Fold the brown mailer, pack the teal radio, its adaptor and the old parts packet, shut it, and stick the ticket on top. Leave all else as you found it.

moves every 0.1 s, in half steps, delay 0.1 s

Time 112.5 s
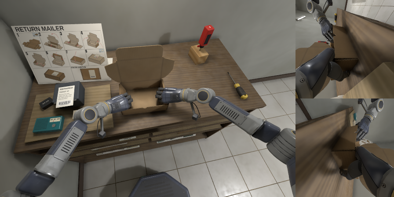C560 R530656346479576561403491477028t513524624i521567625m504567625r488566622l472570609e620605269 L476656336498576564402510485029t515475624i520431625m504432625r487431621l473430609e424606230

Rt501502500 Lt500499500m500499500
Ri500501500 Li500502500
R502494499t500501500 L500494497i500504500e496492505
R502468499e509476513 L500468497i500504500e488478507
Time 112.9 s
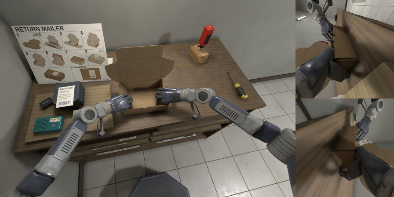C560 R530656346479576561403491477031t515524624i521569625m504570625r488571622l472572609e620605269 L476656336498576564402510485034t515477624i521426625m504430625r487430621l473428609e423606230

R502438499e519460519 L499438498i500504500e479464508
R503420498e520454517 L499422498t500496500i500501500r500504500l500503500e476458508
R509422499500502500500e519456513 L493422500t500491499i500502500m500502500e479458508
R525446507500506500500e521470502 L474446509500506500500t500496499i500500499m500501500e490476510
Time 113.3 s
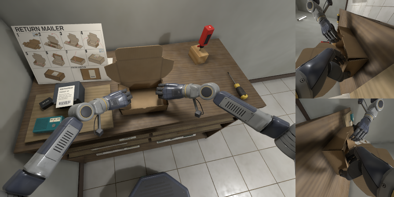C560 R531645346479576561403491477031t515524624i521570625m504570625r488571622l472572609e624598272 L476645336497576565402509485033t515477624i521429625m504430625r487431621l473429609e419600231

R537474510500508500500e519488491 L463474517500510500500t500503500i500501500m500499500r500497500l500497500e503494510
R528490507500506500500e511498492 L475492513m500499500
Re502498499 L492496503
R502500499 L499498498
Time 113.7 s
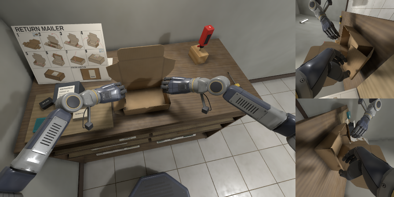C560 R536637348481576562402491482031t515524624i521570625m504570625r488571622l472572609e628594271 L470637339500576565401510489030t515475624i521430625m504430625r487431621l473428609e418596233

hold
hold
R504500502 L491504494497504492500t500504500i500495500m500496500r500495500l500495500
R506502505 L481506491492508486500t500508500i500491500m500492500r500491500l500493500
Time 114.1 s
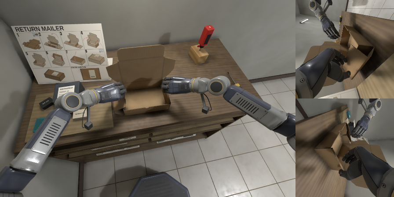C560 R537637348482576562402491482031t515524624i521570625m504570625r488571622l472572609e628594271 L470637339501576564401510490032t515477624i521430625m504430625r487430621l473427609e419597233

R506502505 L479506491490510483500i500491500l500494500
R505504504 L481506491490510483500l500496500
R504510502 L487508492489512478500i500499500
R502514499 L494510495489514475500
